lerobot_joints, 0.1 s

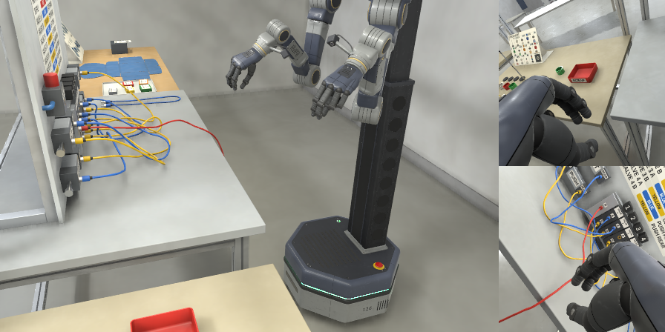R joints -25 20 -8 109 -21 -86 5, 490 -46 1041, 23 -21 -95, 94 30 16, 22, tips 15 29 124, 24 65 125, 6 67 125, -10 41 62, -21 39 57. L joints 43 22 8 120 20 -94 -1, 412 454 1102, 32 -8 -94, -78 -60 -21, 27, tips 15 -26 124, 23 -68 125, 6 -68 126, -10 -41 66, -22 -39 60. Torso joints 691. Base. Camera 932 1434 1492, -28 -85 -45, -95 31 1
{"right_j1.pos": -25.1, "right_j2.pos": 19.6, "right_j3.pos": -7.8, "right_j4.pos": 109.2, "right_j5.pos": -21.2, "right_j6.pos": -85.7, "right_j7.pos": 4.7, "right_grip.pos": 23, "right_thumb_x.pos": 15.1, "right_thumb_y.pos": 28.6, "right_thumb_z.pos": 124.1, "right_index_x.pos": 24.2, "right_index_y.pos": 64.8, "right_index_z.pos": 125.4, "right_middle_x.pos": 5.9, "right_middle_y.pos": 66.7, "right_middle_z.pos": 125.4, "right_ring_x.pos": -9.9, "right_ring_y.pos": 40.6, "right_ring_z.pos": 61.8, "right_little_x.pos": -21.3, "right_little_y.pos": 39.3, "right_little_z.pos": 56.6, "left_j1.pos": 43.4, "left_j2.pos": 21.7, "left_j3.pos": 8.3, "left_j4.pos": 119.6, "left_j5.pos": 20.2, "left_j6.pos": -94.3, "left_j7.pos": -0.9, "left_grip.pos": 28, "left_thumb_x.pos": 15.2, "left_thumb_y.pos": -25.6, "left_thumb_z.pos": 124.5, "left_index_x.pos": 23.5, "left_index_y.pos": -67.7, "left_index_z.pos": 125.4, "left_middle_x.pos": 6.5, "left_middle_y.pos": -67.9, "left_middle_z.pos": 125.7, "left_ring_x.pos": -10.1, "left_ring_y.pos": -40.6, "left_ring_z.pos": 66.3, "left_little_x.pos": -21.6, "left_little_y.pos": -38.7, "left_little_z.pos": 59.5, "t1.pos": 691.3, "forward.pos": 0.0, "left.pos": 0.0, "turn_left.pos": 0.0}

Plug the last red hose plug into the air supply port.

{"right_j1.pos": -26.2, "right_j2.pos": 14.2, "right_j3.pos": -10.6, "right_j4.pos": 105.2, "right_j5.pos": -26.9, "right_j6.pos": -80.1, "right_j7.pos": 4.4, "right_grip.pos": 36, "right_thumb_x.pos": 14.8, "right_thumb_y.pos": 22.4, "right_thumb_z.pos": 124.3, "right_index_x.pos": 24.1, "right_index_y.pos": 70.8, "right_index_z.pos": 125.0, "right_middle_x.pos": 6.7, "right_middle_y.pos": 71.0, "right_middle_z.pos": 125.1, "right_ring_x.pos": -9.9, "right_ring_y.pos": 40.5, "right_ring_z.pos": 63.6, "right_little_x.pos": -21.1, "right_little_y.pos": 38.9, "right_little_z.pos": 58.5, "left_j1.pos": 43.4, "left_j2.pos": 21.7, "left_j3.pos": 8.3, "left_j4.pos": 119.6, "left_j5.pos": 20.2, "left_j6.pos": -94.3, "left_j7.pos": -0.9, "left_grip.pos": 28, "left_thumb_x.pos": 15.2, "left_thumb_y.pos": -25.6, "left_thumb_z.pos": 124.5, "left_index_x.pos": 23.5, "left_index_y.pos": -67.7, "left_index_z.pos": 125.4, "left_middle_x.pos": 6.5, "left_middle_y.pos": -67.9, "left_middle_z.pos": 125.7, "left_ring_x.pos": -10.1, "left_ring_y.pos": -40.6, "left_ring_z.pos": 66.3, "left_little_x.pos": -21.6, "left_little_y.pos": -38.7, "left_little_z.pos": 59.5, "t1.pos": 691.3, "forward.pos": -0.1, "left.pos": -0.1, "turn_left.pos": 0.0}
